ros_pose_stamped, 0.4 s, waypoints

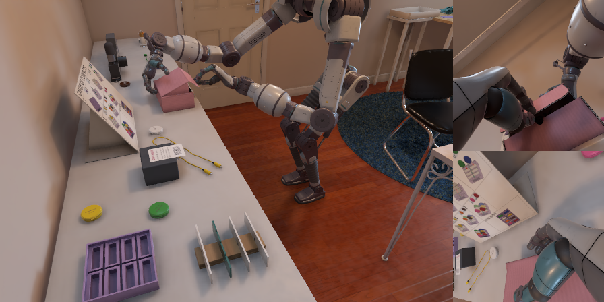R 894 -2 932, -29 92 -25, 71 4 -70, 86, tips 21 5 153, 30 111 154, 6 112 155. L 703 -3 907, 97 5 -24, -24 -1 -97, 0, tips 21 -51 153, 31 -65 155, 6 -62 154. Base. Camera 981 1407 1448, -23 -79 -56, -95 30 -2
right_pose: {position: {x: 0.8938, y: -0.0024, z: 0.9317}, orientation: {x: -0.681, y: -0.402, z: -0.138, w: 0.597}}
right_gripper: {position: 0.0865}
right_thumb: {thumb_x: 0.0209, thumb_y: 0.0048, thumb_z: 0.1532}
right_index: {index_x: 0.0295, index_y: 0.1112, index_z: 0.1544}
right_middle: {middle_x: 0.0058, middle_y: 0.1121, middle_z: 0.1548}
left_pose: {position: {x: 0.7032, y: -0.0033, z: 0.9071}, orientation: {x: -0.570, y: 0.544, z: -0.422, w: 0.448}}
left_gripper: {position: 0.0000}
left_thumb: {thumb_x: 0.0208, thumb_y: -0.0505, thumb_z: 0.1527}
left_index: {index_x: 0.0306, index_y: -0.0652, index_z: 0.1547}
left_middle: {middle_x: 0.0057, middle_y: -0.0624, middle_z: 0.1540}
base: {forward: 0.0000, left: 0.0000, turn_left: 0.000}

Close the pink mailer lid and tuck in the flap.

right_pose: {position: {x: 0.8950, y: -0.0026, z: 0.9328}, orientation: {x: -0.682, y: -0.394, z: -0.135, w: 0.601}}
right_gripper: {position: 0.0863}
right_thumb: {thumb_x: 0.0211, thumb_y: 0.0047, thumb_z: 0.1531}
right_index: {index_x: 0.0295, index_y: 0.1114, index_z: 0.1544}
right_middle: {middle_x: 0.0058, middle_y: 0.1117, middle_z: 0.1543}
left_pose: {position: {x: 0.7192, y: -0.0023, z: 0.9084}, orientation: {x: -0.574, y: 0.546, z: -0.419, w: 0.444}}
left_thumb: {thumb_x: 0.0208, thumb_y: -0.0524, thumb_z: 0.1516}
left_index: {index_x: 0.0296, index_y: -0.0631, index_z: 0.1537}
left_middle: {middle_x: 0.0058, middle_y: -0.0619, middle_z: 0.1538}
base: {forward: 0.0001, left: 0.0002, turn_left: 0.000}
